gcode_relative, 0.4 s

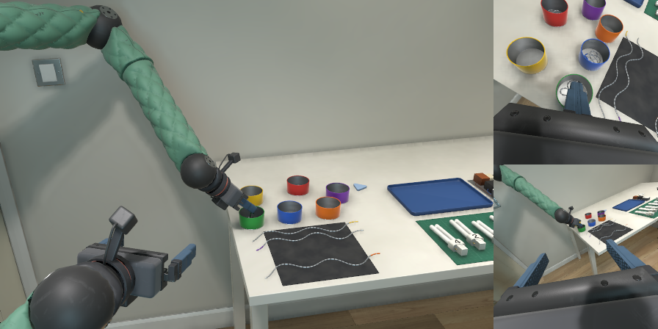R 605 -75 1059, 30 91 -27, 95 -32 -3, 110. L 795 427 831, 64 29 -71, 41 -91 0, 0. Camera 712 -689 1467, 6 91 -41, 100 -8 -3

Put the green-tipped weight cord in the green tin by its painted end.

T1 G91 G1 X-0.2 Y-0.3 Z0.1
T2 G91 G1 X0.4 Y0.2 Z-9.6
